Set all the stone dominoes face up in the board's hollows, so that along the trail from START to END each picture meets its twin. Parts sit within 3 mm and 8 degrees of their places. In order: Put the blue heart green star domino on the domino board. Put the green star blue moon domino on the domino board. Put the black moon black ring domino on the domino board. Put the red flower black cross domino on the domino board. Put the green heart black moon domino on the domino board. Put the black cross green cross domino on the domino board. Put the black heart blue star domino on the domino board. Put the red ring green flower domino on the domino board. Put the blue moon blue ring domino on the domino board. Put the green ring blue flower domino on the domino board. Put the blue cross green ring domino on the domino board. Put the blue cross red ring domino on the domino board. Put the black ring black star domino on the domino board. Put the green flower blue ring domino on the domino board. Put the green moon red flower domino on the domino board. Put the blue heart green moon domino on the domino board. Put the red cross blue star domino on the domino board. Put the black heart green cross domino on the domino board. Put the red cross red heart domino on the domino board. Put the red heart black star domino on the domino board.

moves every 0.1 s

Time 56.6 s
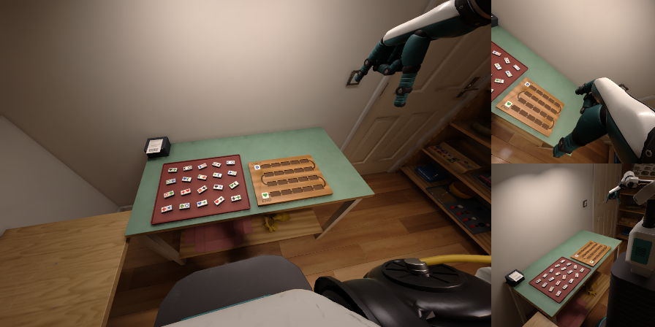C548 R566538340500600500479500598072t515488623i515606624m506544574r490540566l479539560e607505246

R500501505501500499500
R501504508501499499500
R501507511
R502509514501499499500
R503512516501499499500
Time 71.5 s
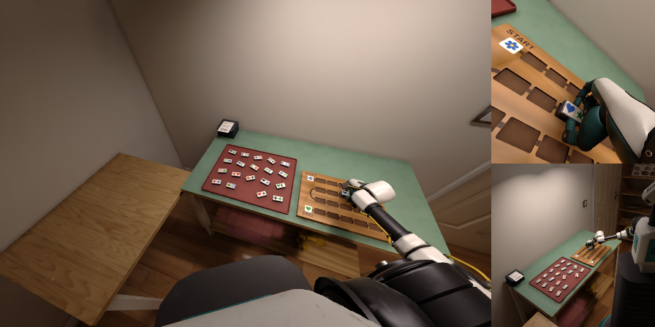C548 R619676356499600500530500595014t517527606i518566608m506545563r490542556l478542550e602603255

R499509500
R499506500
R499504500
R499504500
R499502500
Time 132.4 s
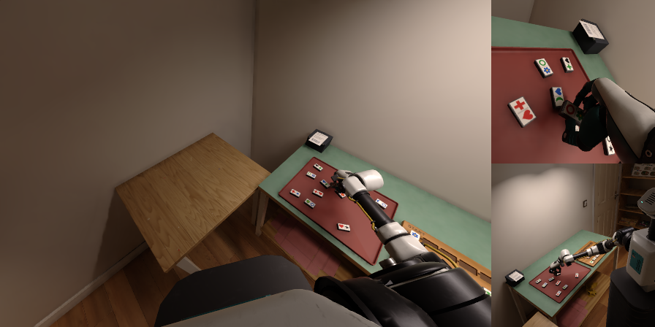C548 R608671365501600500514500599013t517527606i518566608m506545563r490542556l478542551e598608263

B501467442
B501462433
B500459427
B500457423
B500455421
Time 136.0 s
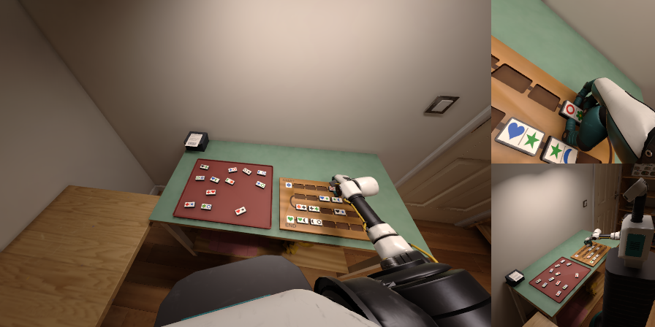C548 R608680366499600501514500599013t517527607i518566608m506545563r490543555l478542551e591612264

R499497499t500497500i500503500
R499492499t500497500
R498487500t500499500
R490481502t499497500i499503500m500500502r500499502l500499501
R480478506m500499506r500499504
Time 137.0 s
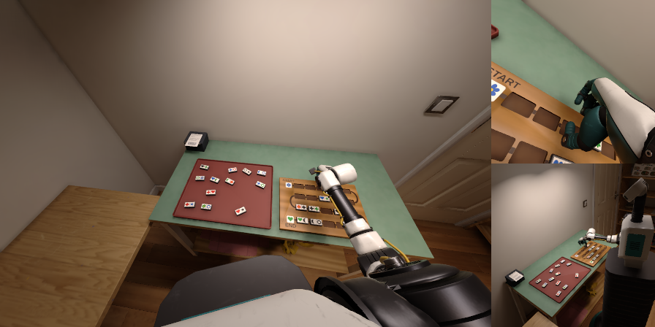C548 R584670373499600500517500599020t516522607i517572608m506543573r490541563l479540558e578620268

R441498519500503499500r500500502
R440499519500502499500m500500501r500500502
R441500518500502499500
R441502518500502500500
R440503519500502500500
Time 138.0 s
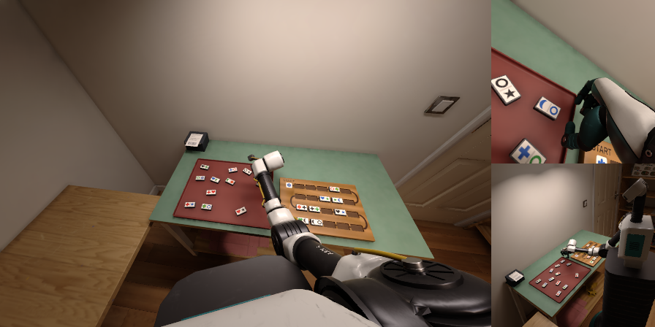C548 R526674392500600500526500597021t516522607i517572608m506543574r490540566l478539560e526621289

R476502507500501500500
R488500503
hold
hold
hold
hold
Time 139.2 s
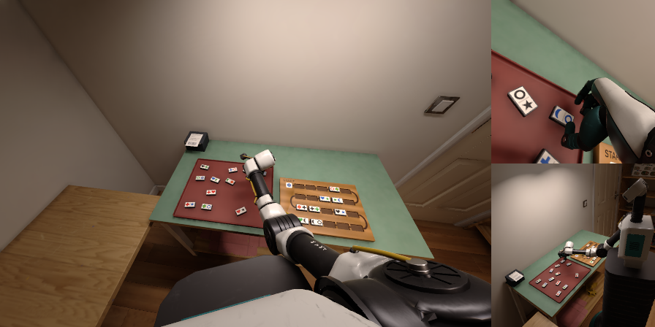C548 R520674394500600500527500596021t516522607i517572608m506543574r490540566l478539560e522619291

R498507498
R497515498t500501500i500499500
R497518498501500500500t501503499i501497499m500500499r500500499l501500499
R499516499t501505500i501495500m499500500r500500501l501500500
R499512498i501495500m499500500
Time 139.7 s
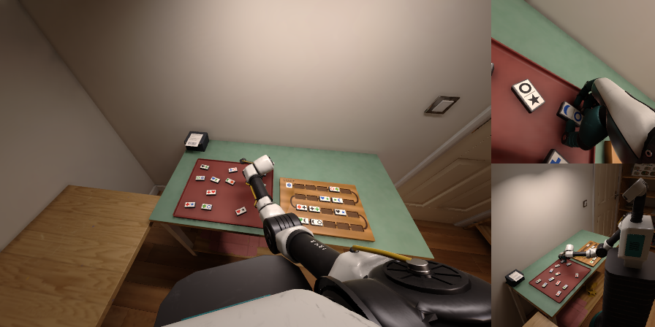C548 R519682394500600500527500596015t517526606i518568607m506543574r490540566l479539559e522619292

R500506499i500496500m500500501r500500501
R499502499t500501500i499500500m501500500
Rt500499499i500498499r500500499
Rt500502498i501496498m500500497r500500497l500500498
Rt500504498i501494498l500500497
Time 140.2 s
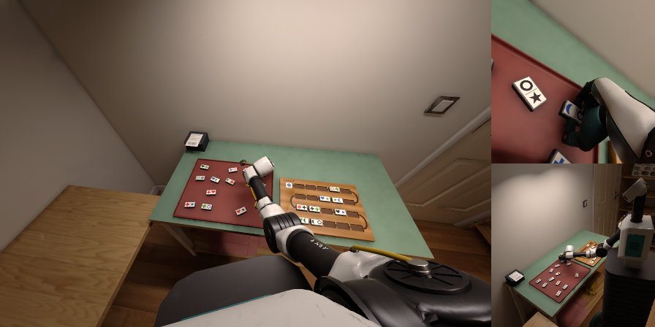C548 R519684394500600500527500596013t517526606i518566607m506543573r490540565l479539558e522618292

Rm500500497r500500497
Rt501505499i501494499m500500497r500500497l501500497
Rm500500497r500500497
R500495499t500505498i501493498m500500497r500500497l501501498
R500488499m500500497r500500497l500500498
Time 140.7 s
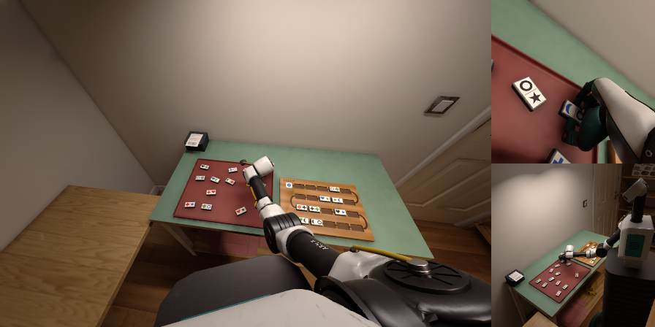C548 R519684394500600500527500596013t518527606i518566608m506543568r490540561l480539555e522619292

R504481497
R512476494m500500497r500501497l500500498
R526475487
R540473481500499500500
R550477476499498500500m500501498r499501499l500501499
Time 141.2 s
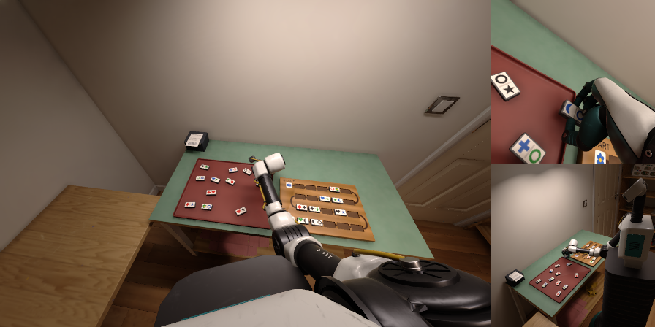C548 R532672388500600501526499597013t517527606i518566608m506544564r491541557l479540552e529624285

R556485474499497500500
R559492473500497500500
R559495473500498500500m500501499r500501499l500501499
R559495472500498500500
R558496472499498500500
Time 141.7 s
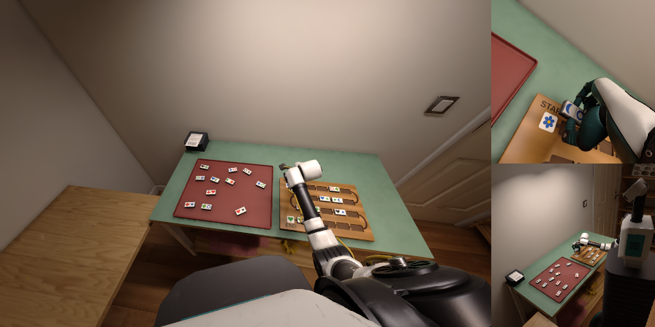C548 R562669374500600501522500598013t517527606i518566608m506545562r490542556l478541551e555628272

R558497473500497500500
R558498473
R559499472500498500500
R558500473499498500500
R559501473499498500500
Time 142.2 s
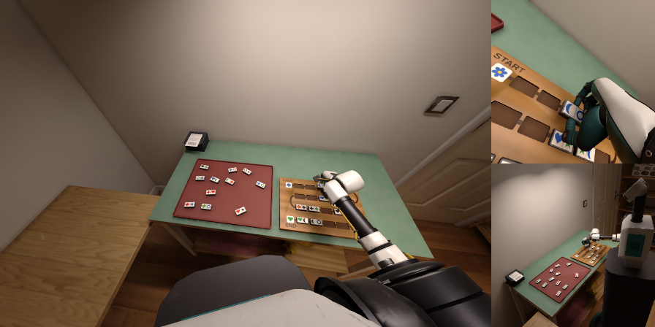C548 R592669361500600500518500598014t517527606i517566608m506545562r490542556l478541551e589615258

R559502473500498500500
R557502474500498500500
R552502476500498500500
R543501480
R529501486500499499500
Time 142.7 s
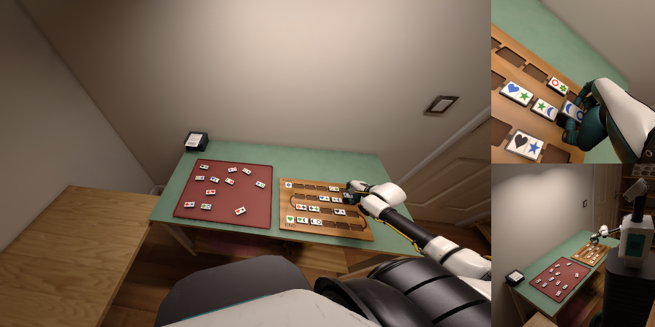C548 R618671349499600500514500599014t517527606i517566608m506545562r490542556l478541551e610590252

R517500492
hold
hold
hold
R499498499
R499499499
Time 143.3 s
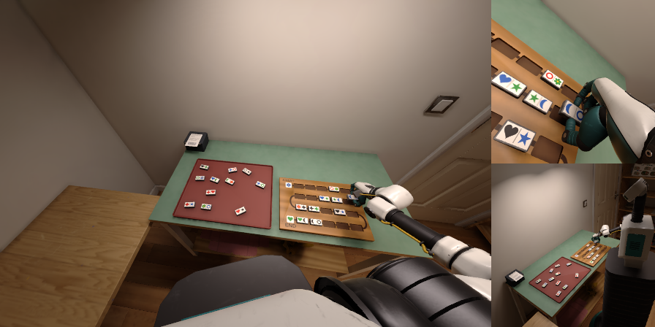C548 R621671348500600500514500599014t517527606i517566608m506545562r490542556l478541551e612587251

R498506499501499500500
R496513499501498500500
R497516499
R497513500
R498509500
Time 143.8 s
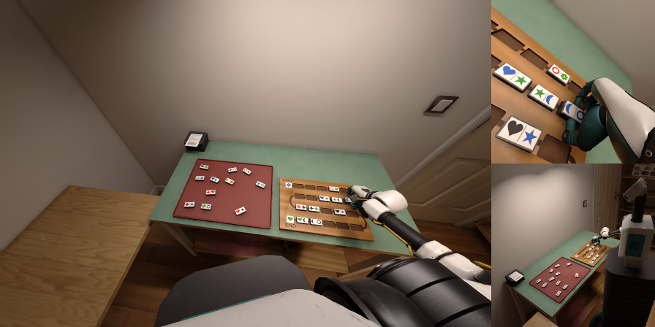C548 R620678348500600501512499599014t517527606i517566608m506545562r490542556l478541551e608595251

R498506500
R499505499
R499503500
R499502499
R499501499500500500500
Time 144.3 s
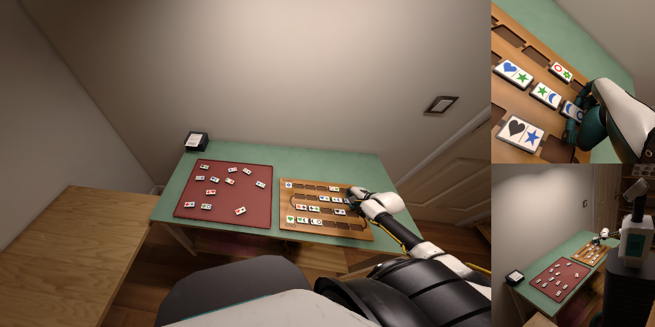C548 R620680348500600501512499599014t517527606i518566608m506545562r490542556l478541551e606599251

hold
hold
R499500499t499503499i501495498
Rt500501499i501498499
R499499499t500499500i500501500
R499497499500500500500t499496501i499503500
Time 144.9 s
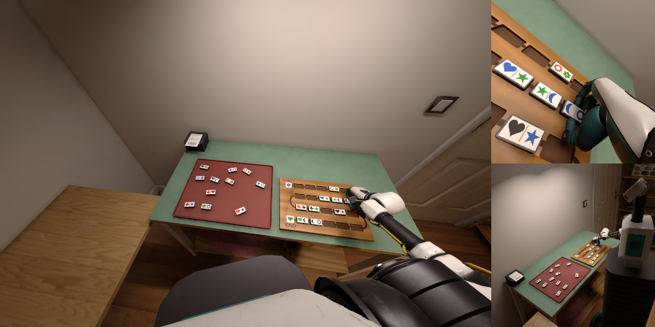C548 R620680348500600501512499599015t518526606i518567607m506545562r490542556l478541551e606599251

R499492499
R497487500t500499500i500501500
R490480505500501500500t500498499i500503500m500499502r500499502l500499501
R481478510500504500500m500499505r500497503l501498503
R468480519500506500500m500499506r500499506l501499505
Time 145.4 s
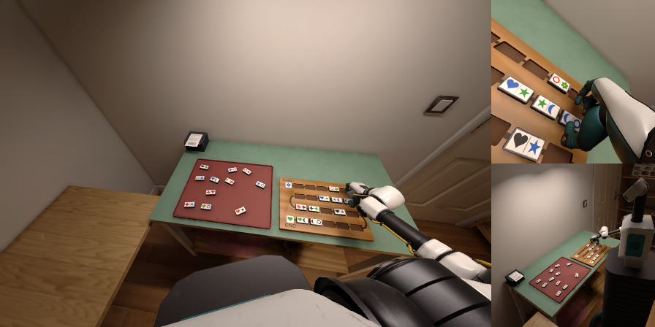C548 R616673351500600501515499599021t517522606i517571608m506544566r490540558l479540553e608594251

R457486525499508500500m500500506r500499504l500499503
R450491530499510500500m500500506r500500503l500500502
R447495532500511500500m500500505r500500502l500500503
R444497534500511500500r500500502
R445498533500511499500r500500502l500500503
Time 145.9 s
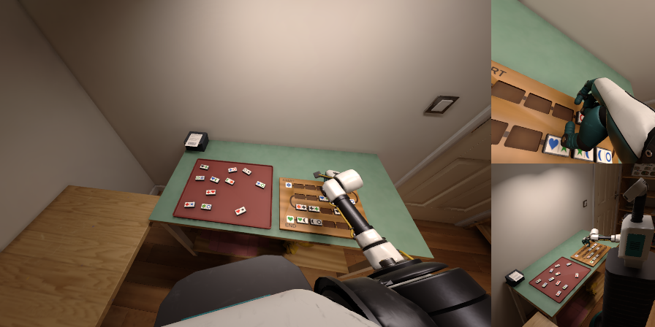C548 R590670366499600501533500594021t517522606i517571608m506544573r490540563l478539558e587617260

R445499533500511499500r500500502
R445501532500511500500r500500502
R446501532500511500500r500500502l501500501
R446502532500511500500
R446503532500511499500
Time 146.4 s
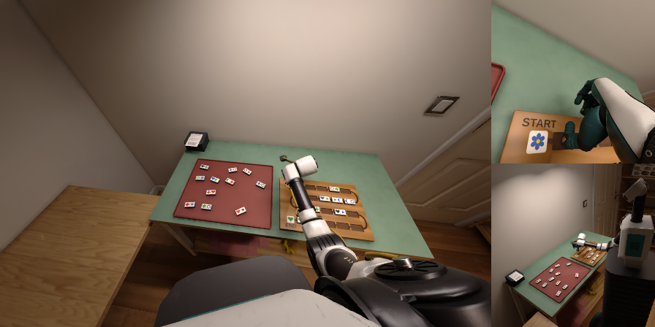C548 R563671383499600500551500586021t517522606i517571608m506544574r490540566l479539560e552626279

R447504531500510499500m500500501
R450504529500510500500
R456504525500509500500
R467503518500507500500
R478502512500504500500
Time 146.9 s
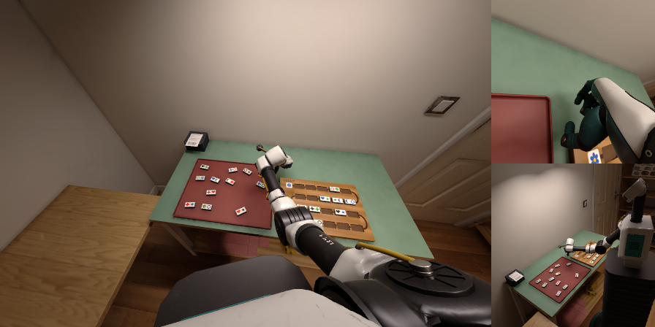C548 R541674396500600499564500577021t517522606i517571608m506544574r490540566l479539560e530617296

R490500505
hold
hold
hold
B499500506
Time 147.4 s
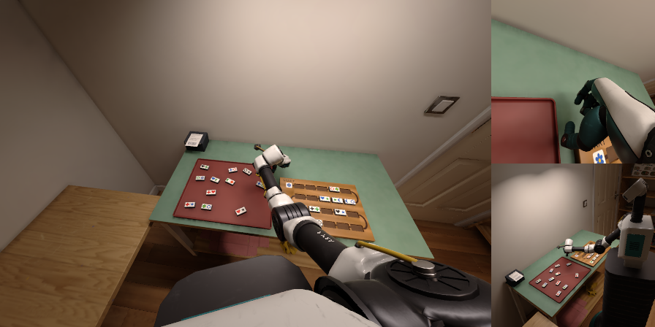C548 R540674397500600500564501577021t517522606i517571608m506544574r490540566l479539560e528615298

B499499517
B498498530
B497496542
B496496554
B496495563
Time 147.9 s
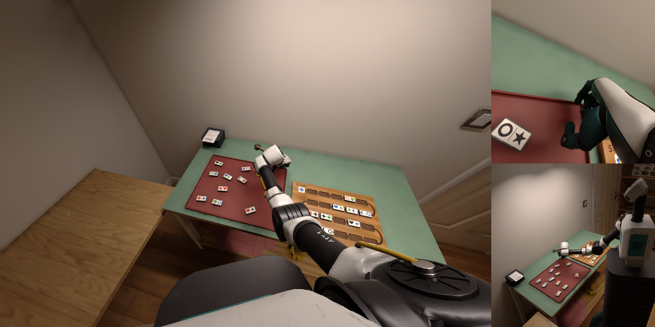C548 R540674397500600500564501577021t517522606i517571608m506544575r490540566l479539560e529615298

B495495570
B495494576
B495494579
B495494580
B495494579
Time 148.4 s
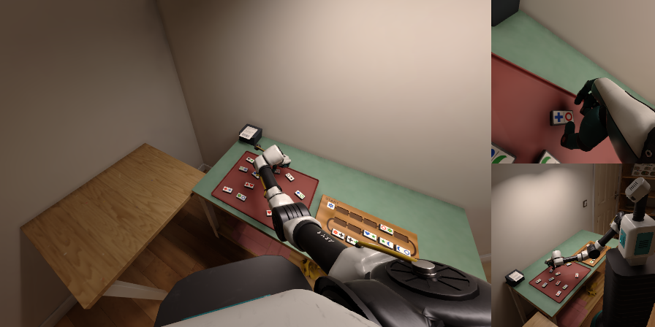C548 R540674397500600499564501577021t517522606i517571608m506544575r490540566l479539560e528615298

B495495575
B495495569
B495496562
B496496552
B497497542
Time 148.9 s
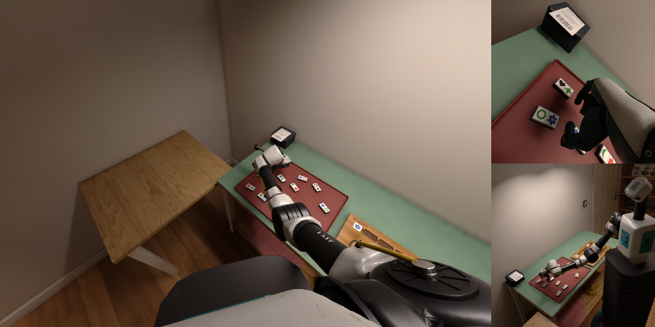C548 R540674397500600499564500577021t517522606i517571608m506544575r490540566l479539560e528615298

B498498530
B499499517
R499498499
hold
hold
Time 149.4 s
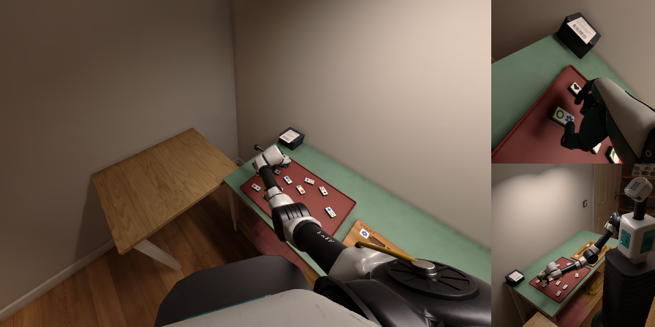C548 R540674397500600500564500577021t517522606i517571608m506544575r490540566l479539560e528615298

R499506498 B500500500
R499514497501500500500t500501500
R499518498t500503500i500497499m500500499r500500499l500500499
R499516499t500504500i500495500m500499500r499500500l500499500
R499511499t500504500r499500500l500499500
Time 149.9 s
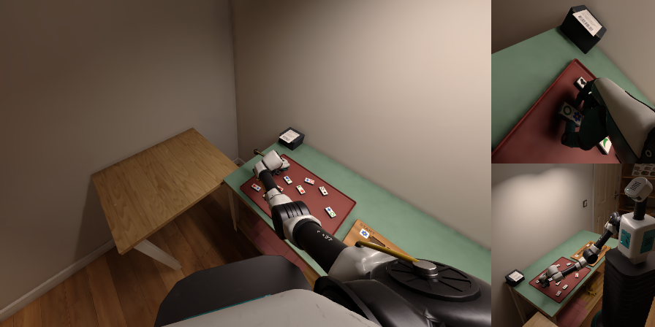C548 R539681397500600500564500577017t517524606i517569607m506544574r490540566l479539559e528614299

R499506499i500496500r500500501l500500501
R499502499t500502500i500495500
Rt500498500i500499500
Rt500501499i500497499m500501498r500500498l500500498
Rt501504498i501496497m500500497r500500497l501500497
Rt501505499i501495498m500500497r500500497
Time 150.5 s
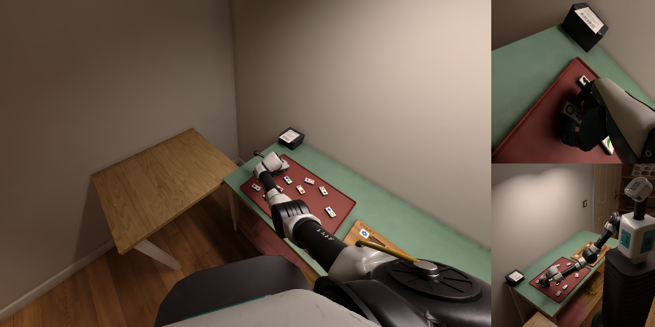C548 R539684397500600500564500577013t517526606i517565607m506544573r490540565l479539558e528614300

Rt501506499i501494498m500500497r500500497l501501497
Ri501493498m500500497r500500497
Rm500500497r500500497l501500498
R500497499m500500497r500500497l500500498
R500492499
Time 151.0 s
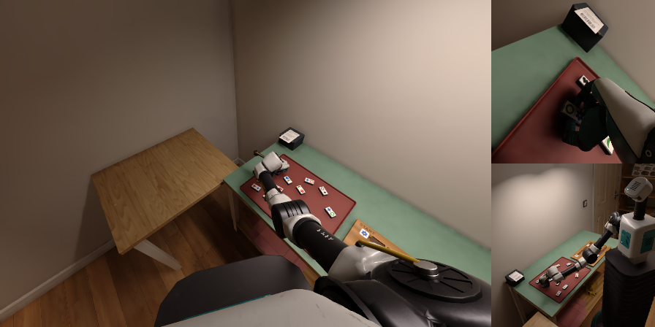C548 R539683397500600500564500577013t517527607i517566608m506543568r490540560l479540555e528614300

R500485498m500500497r500501497l500500498
R504479494500496500500
R509476488500490500500m500500497r500501498l500501498
R518477481500484500500
R522477476500479500500
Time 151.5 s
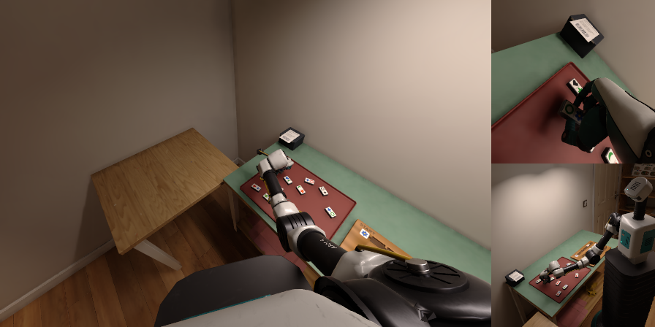C548 R544674392500600500554500584013t518527607i517565608m506544564r490541557l478541552e533621291

R528482470500474500500m500501499r499501499l500501499
R533488465500468500500
R538493460500463500500
R538494459500462500500t499505497m500501500r500502499
R536495461500464500500
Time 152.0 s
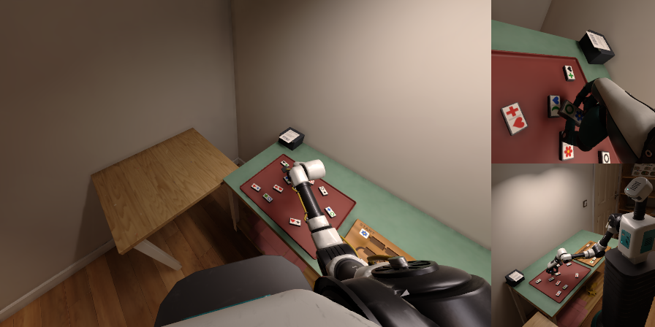C548 R559670377500600500507500600013t518527607i517565608m506545563r490542556l478542551e562627271

R535496462500466501500
R534496464500468501500
R532496466500469501500
R531497468499470501500
R532497469499471501500
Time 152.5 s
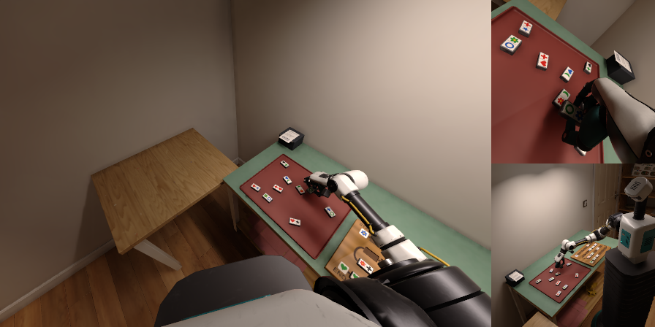C548 R577669357501600500445500583013t517527606i517566608m506545563r490543556l478542551e598607259

R531497470500473500500
R530498471500473500500
R530498471499473500500
R531498471499473501500
R533498468500471500500
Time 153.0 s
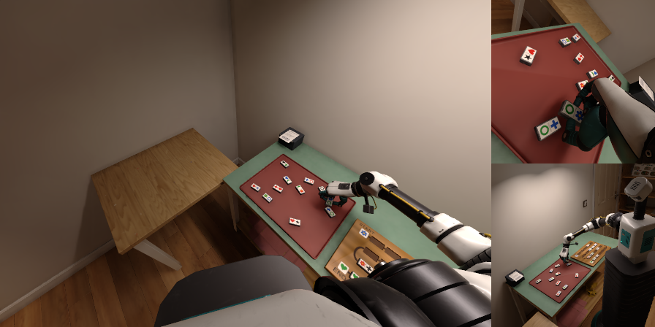C548 R592669341501600500412501547013t517527606i517566608m506545563r490543556l478542551e612586260

R536498465500467500500
R539499461500464500500
R541500459499462501500
R543501457499462500500
R542501457499462499500
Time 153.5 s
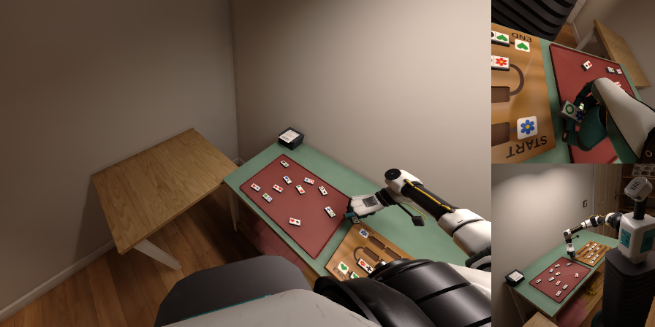C548 R609669324500600501400500492013t517527606i517566608m506545563r490543556l478542551e613582262

R540502458499463499500
R537502460499465499500
R530501467499471499500
R523500476499479499500
R513499486499488499500
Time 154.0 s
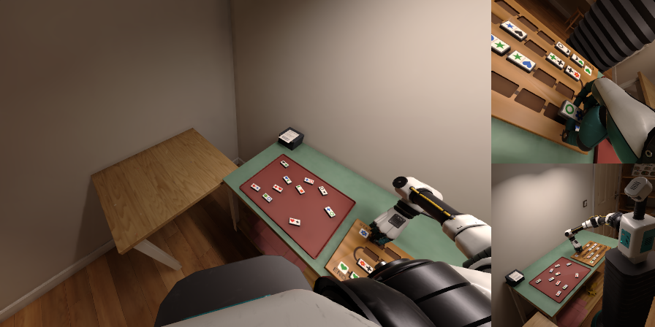C548 R627671305499600501422500437013t517527606i517566608m506545563r490543556l478542551e612584262

R505498493
hold
hold
hold
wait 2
R498498500
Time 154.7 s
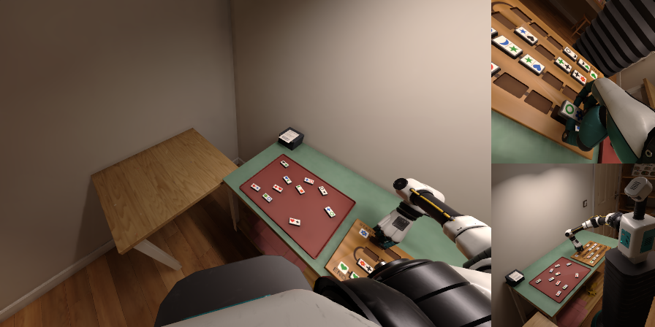C548 R630671302500600500427500432013t517527606i517566608m506545563r490543556l478542551e612584261

hold
hold
R498497499
hold
hold
R498506499499500499500
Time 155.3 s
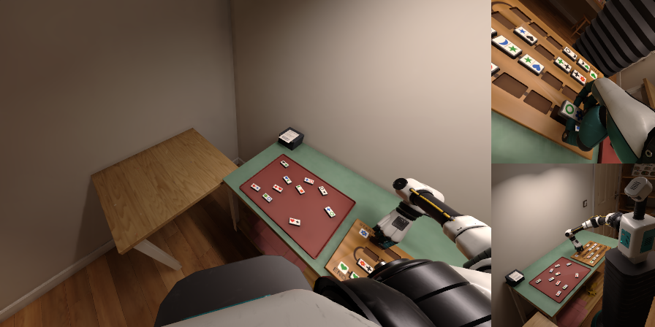C548 R630671303500600500427500432013t517527606i517566608m506545563r490543556l478542551e612584261

R498513498498500498500
R497516498
R498512499
R498508500
R498505499
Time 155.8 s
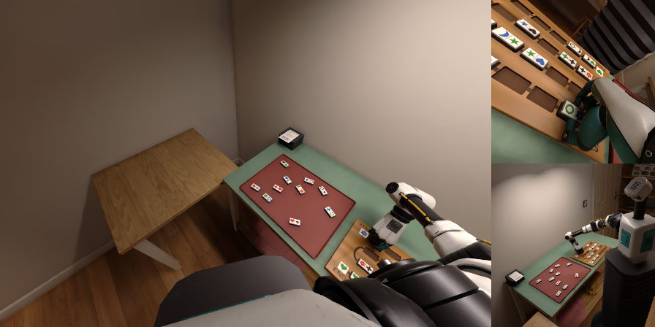C548 R629678302501600498427500432013t517527606i517566608m506545563r490543556l478542551e607593263

R498504499
R498504499
hold
hold
Rt500504499i501494498
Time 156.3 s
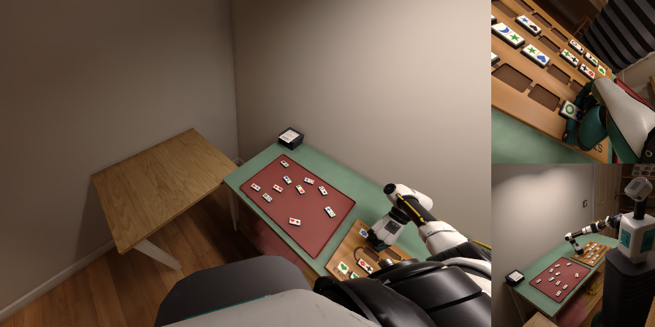C548 R630680302501600498427500432013t517527606i517566608m506545563r490543556l478542551e606595264

R499497500t500501499i500498499
Rt500499500i500501500
R499495500t500497500i500503500
R498491499
R497486500t500499500i500501500
